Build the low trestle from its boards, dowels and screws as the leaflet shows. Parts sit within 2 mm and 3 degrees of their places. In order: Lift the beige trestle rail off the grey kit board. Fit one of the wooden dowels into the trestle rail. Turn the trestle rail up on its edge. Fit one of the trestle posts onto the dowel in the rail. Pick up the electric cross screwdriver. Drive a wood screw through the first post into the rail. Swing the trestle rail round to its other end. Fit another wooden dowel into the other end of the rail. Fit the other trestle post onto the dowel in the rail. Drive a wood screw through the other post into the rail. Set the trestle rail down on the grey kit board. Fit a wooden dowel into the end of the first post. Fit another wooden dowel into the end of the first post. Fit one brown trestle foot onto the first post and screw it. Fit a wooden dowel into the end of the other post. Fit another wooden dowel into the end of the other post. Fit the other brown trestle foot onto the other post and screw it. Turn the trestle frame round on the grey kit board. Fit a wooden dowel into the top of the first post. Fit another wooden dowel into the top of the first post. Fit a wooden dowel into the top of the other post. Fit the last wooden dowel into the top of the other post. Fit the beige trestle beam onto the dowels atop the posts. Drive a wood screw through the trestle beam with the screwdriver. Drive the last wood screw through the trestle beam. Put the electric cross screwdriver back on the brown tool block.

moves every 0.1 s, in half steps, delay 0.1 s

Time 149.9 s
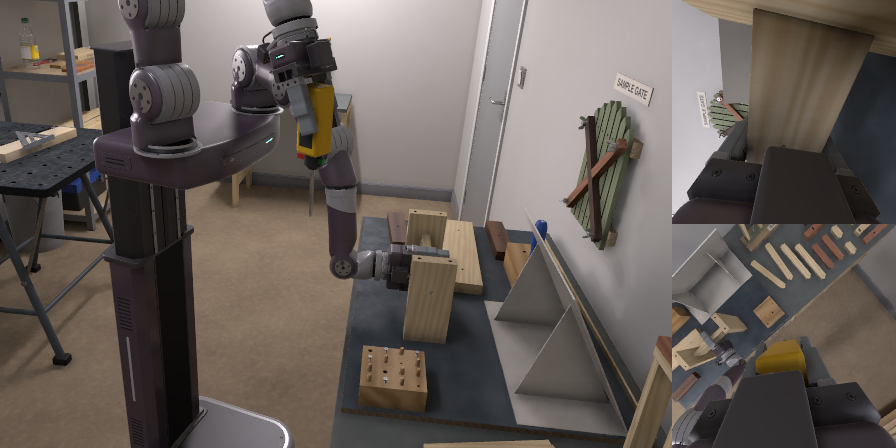C524 R496557467531592477441500419046e425480518 L571653537600500492500600499074e498589557

hold
L497500503
L497498503500500500520
hold
hold
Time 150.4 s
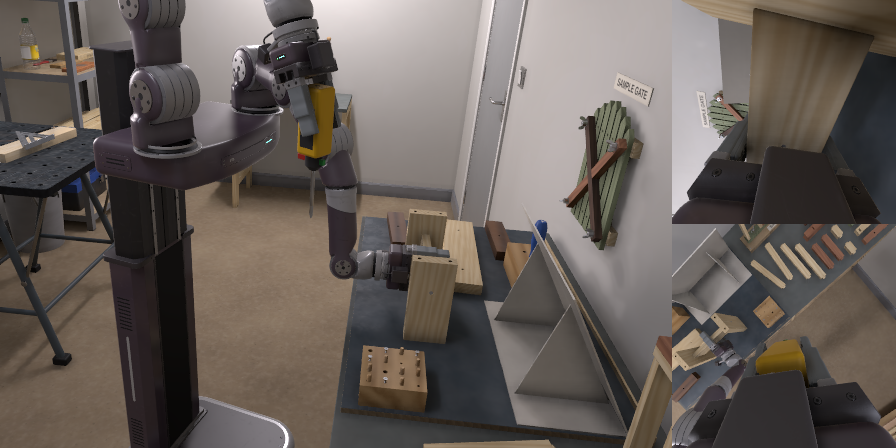C524 R497558467531592477441500419046e426480517 L571653536600500491500600499089e498589557

hold
hold
hold
hold
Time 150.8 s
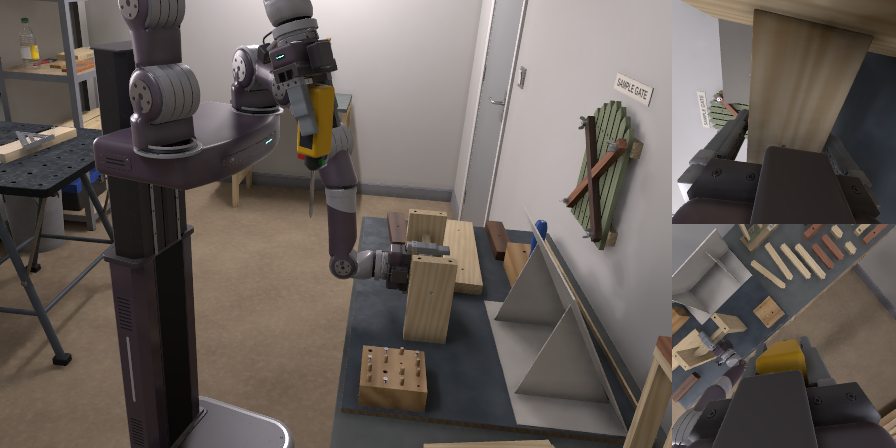C524 R496558467531592477441500419046e425480517 L570653537600500491500600500094e498589557

L472498505
L445498508
L433496510
L431496509
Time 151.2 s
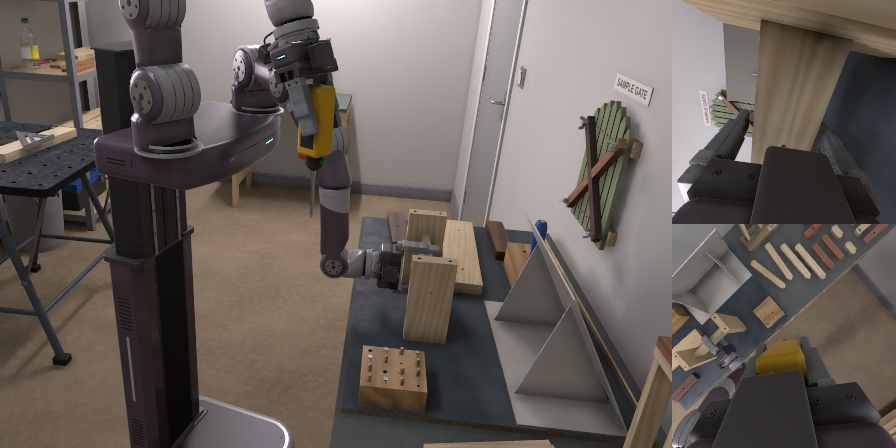C524 R497558467531592477441500419046e425480517 L563654537600500491500600500094e496588555

L431496509
L427496507499502502500
L413492498495506512500
L403490483490512523490
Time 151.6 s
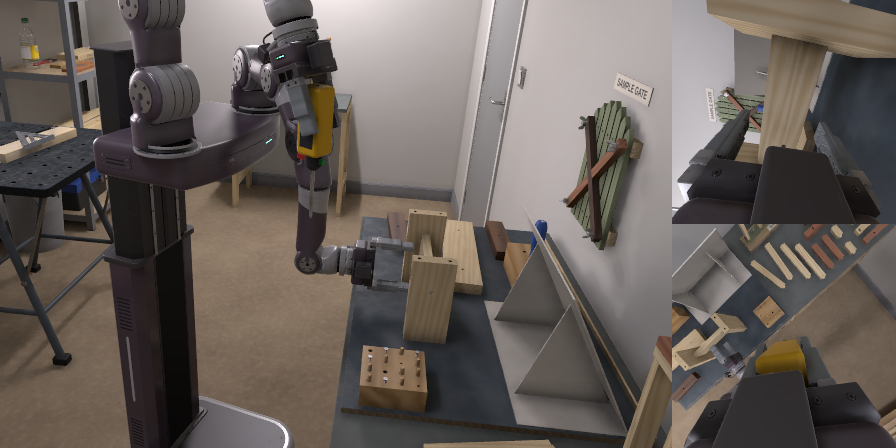C524 R497558467531592477441500419046e425480517 L548653538599502490498600499094e488585550

L408500462485518538500
L418514441485522548477
L429522429486524555500
L432526429489524557485
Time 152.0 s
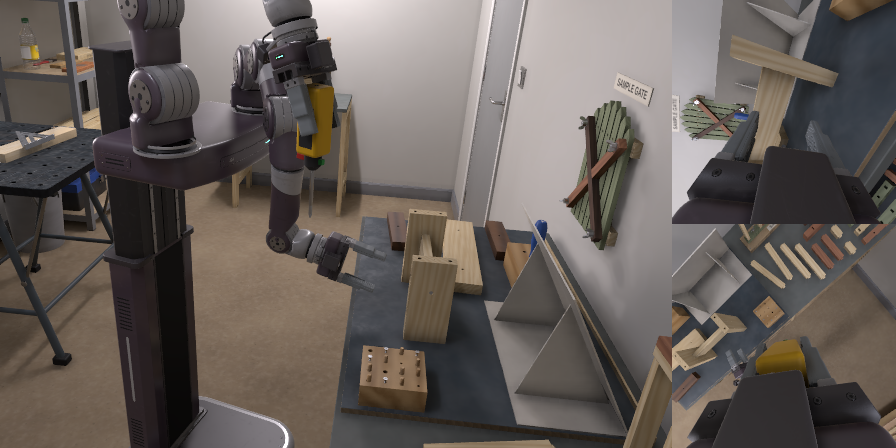C524 R496558467531592477441500419046e425480517 L530654528593528475470595492069e476572542

L429524432495524560500
L425522437500524561485
L422516447505522561500
L418512460509522559486
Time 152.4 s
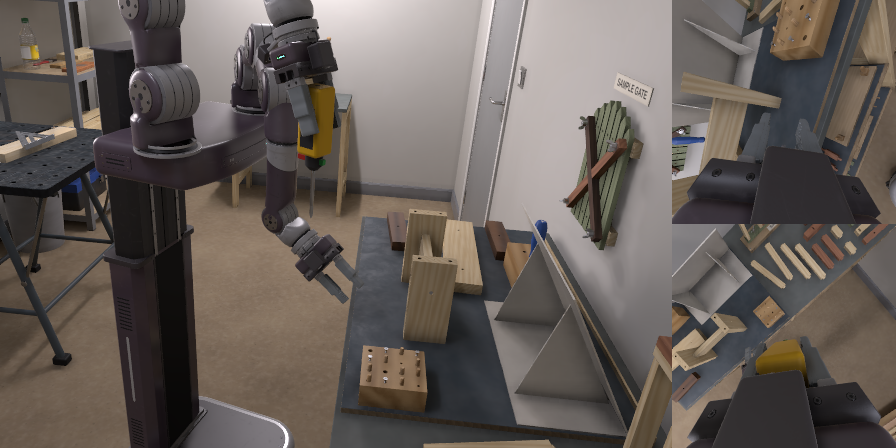C524 R497558467531592477441500419046e426480517 L515660514569561461433574497039e474558540

L418506475518522558500
L422500495525520557495
L433492513532518552500
L445486526536516547500
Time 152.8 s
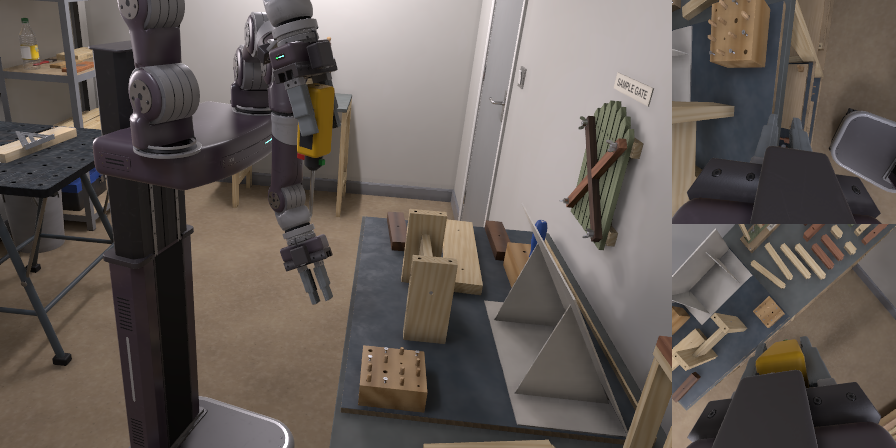C524 R496558467531592477441500419046e425480517 L499661510533587464410541516020e475544541

L468484530531512535500
L490486529524508521500
L502490525519504514500
Re500502500 L500490521518504513500e526484480
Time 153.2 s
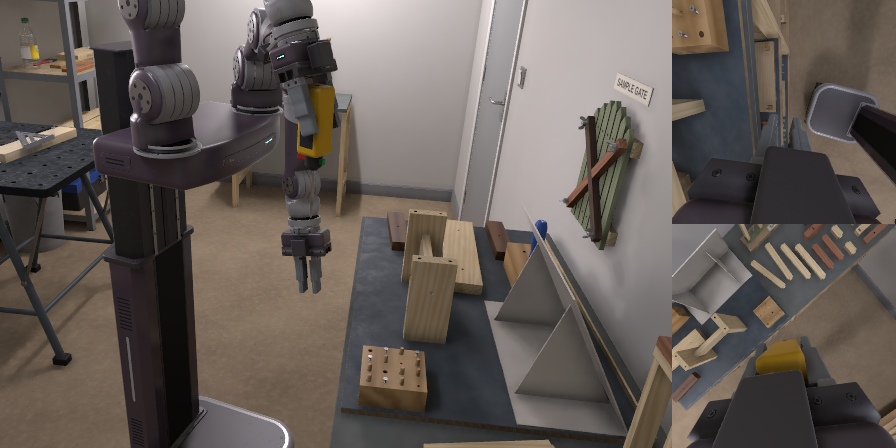C524 R497558467531592477441500419046e425480517 L494658516511597481406517529020e479536544

Re500504500 L498490520518504513500e524486479
L516498522519504512500e528500495
L544506517522504509500
L549508514517502505500
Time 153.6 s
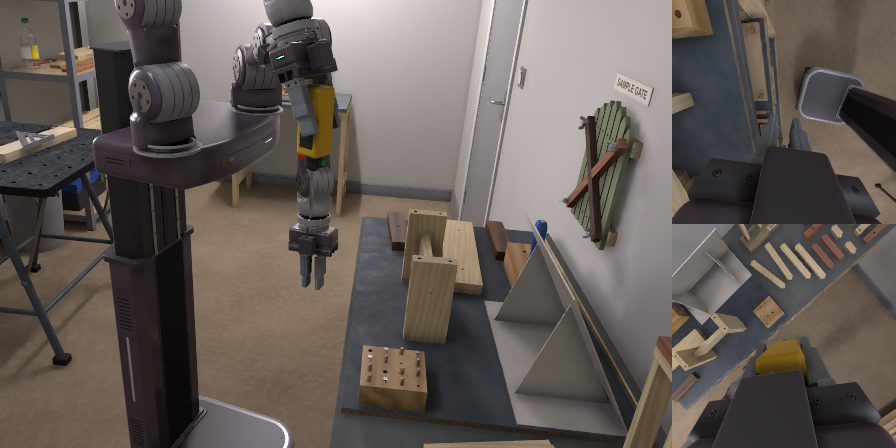C524 R496558466531592477441500419046e425480517 L496657520502600494406504533020e485534541

L526502507509502502500
hold
L496498502500500500500
hold
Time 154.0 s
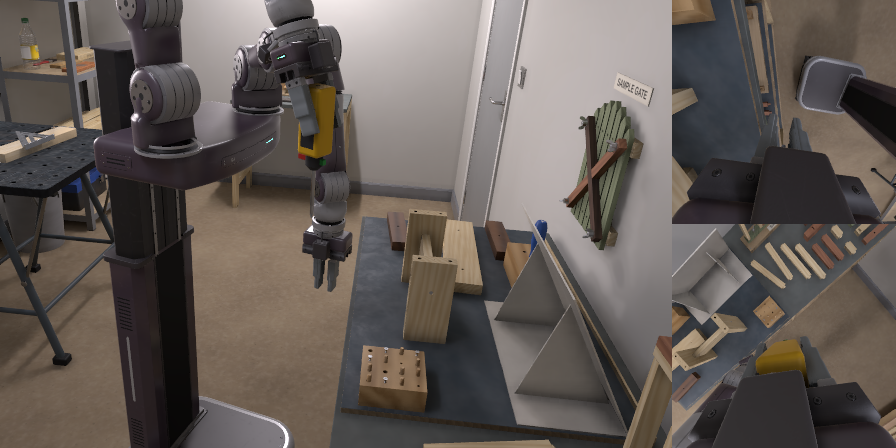C524 R497558467531592477441500419046e425481518 L501658521500600501406500534020e489536542

hold
hold
B502497502
B507490506
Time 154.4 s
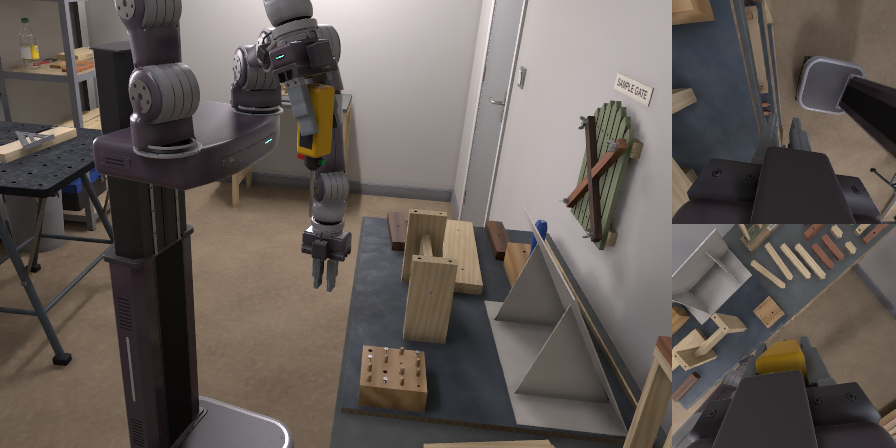C524 R497558467531592477441500419046e425481518 L501658521500600500406500534020e489537542

B515481513
B523471519
B529463525
B535456529
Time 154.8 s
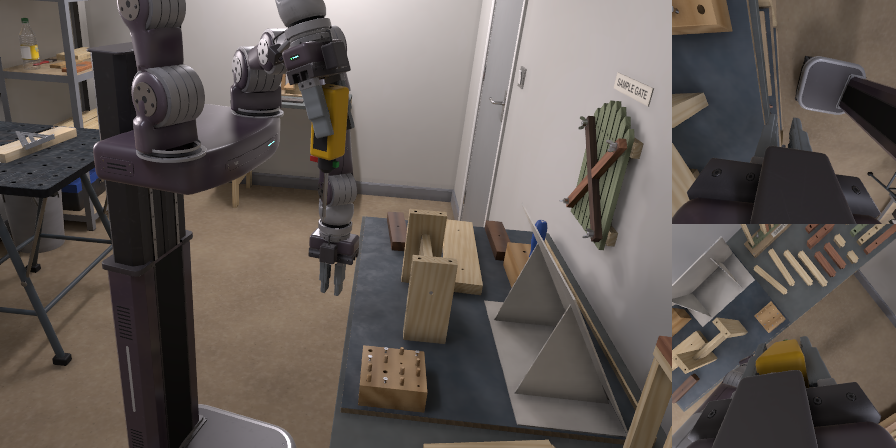C524 R504557460532592478444500417046e430481509 L506658514500600500405500530020e493537536

B539452532
B541449534
B541448535
B541449535
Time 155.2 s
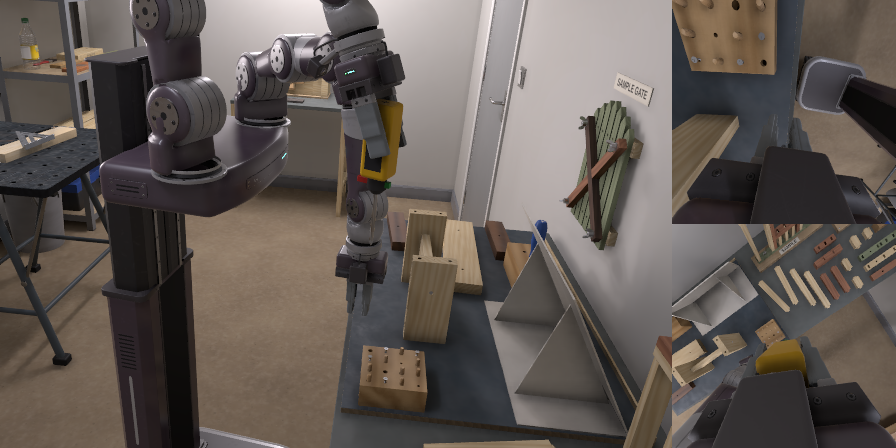C524 R524558442534592482452500412046e444481486 L521658497500600500402500521020e504537519

L499498504 B539453533
B534458529
B528464524
B522472519
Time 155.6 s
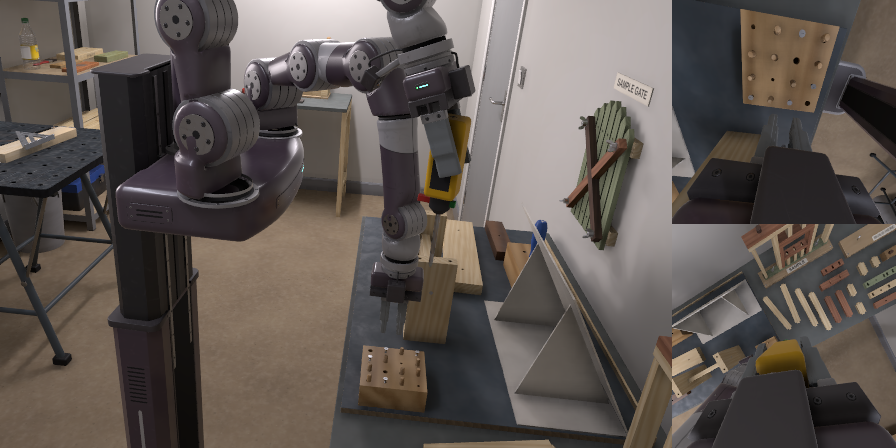C524 R544558428535592485461500408046e461481465 L536659482500600501401500511020e517536503

B515481512
B507491506
hold
hold
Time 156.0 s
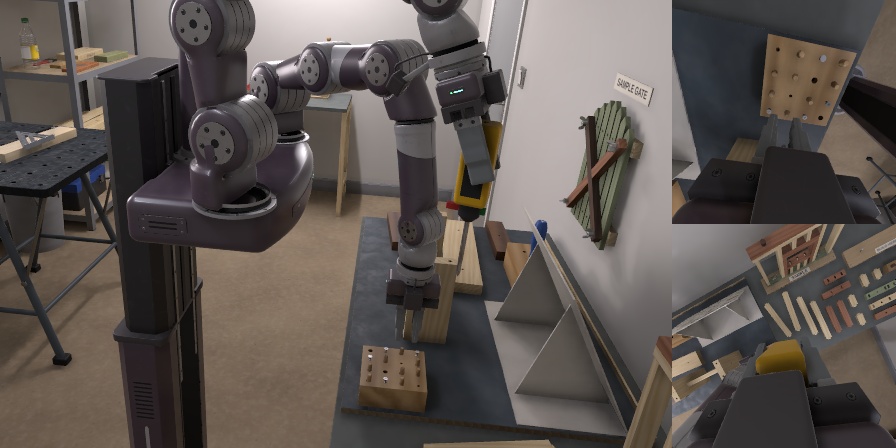C524 R551558424536592486464500407046e468481456 L541658478500600501400500508020e524536496

hold
hold
hold
L497520495
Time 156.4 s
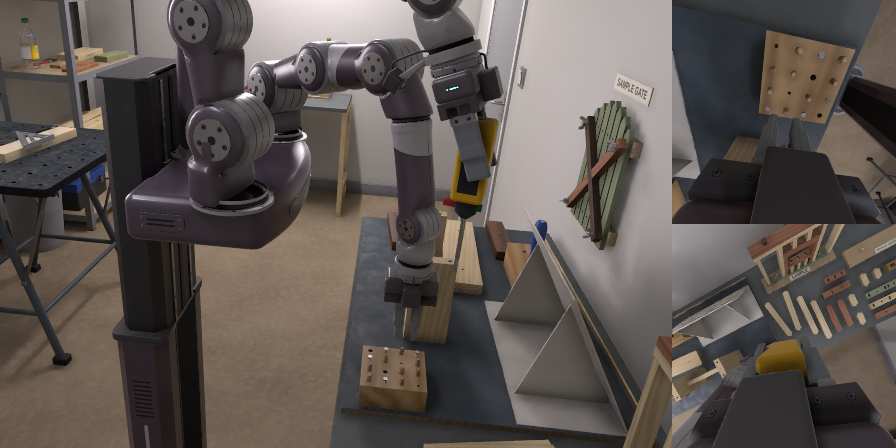C524 R550557425536592486464500407046e468481456 L541658479500600500400500508020e523537496

L494536495
L494536498
L496526502
L496522502
